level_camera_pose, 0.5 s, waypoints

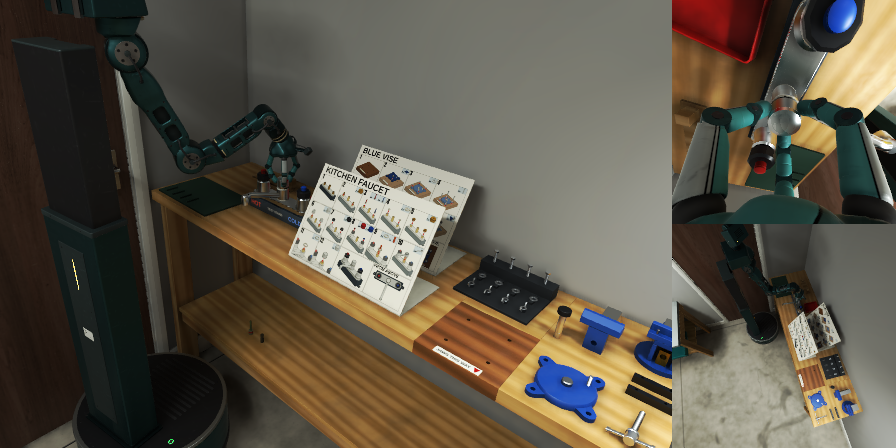R -148 659 1610, 0 100 0, -76 0 -65, 35, tips 0 -26 152, 23 13 152, -22 13 152. Base. Camera 791, 2 45 89, 100 -5 0
R463665652500600500424500435035t500500500i500500500m500500500 B500500500

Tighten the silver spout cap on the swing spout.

R463665652500600500504500400039t500498500i501501500m499501500
